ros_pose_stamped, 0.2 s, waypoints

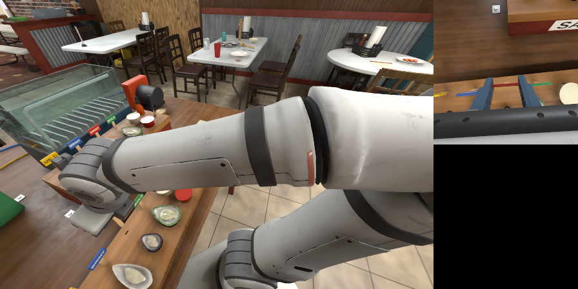R 259 266 120, 30 31 -90, 72 -69 0, 39. Base. Camera -1 115 498, 67 -31 -68, -42 -91 0
pose: {position: {x: 0.2593, y: 0.2664, z: 0.1202}, orientation: {x: -0.896, y: -0.383, z: -0.206, w: 0.087}}
gripper: {position: 0.0393}
base: {forward: 0.0000, left: 0.0000, turn_left: 0.000}

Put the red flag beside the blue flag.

pose: {position: {x: 0.2515, y: 0.2682, z: 0.1051}, orientation: {x: -0.892, y: -0.395, z: -0.202, w: 0.092}}
gripper: {position: 0.0368}
base: {forward: 0.0001, left: 0.0000, turn_left: 0.000}
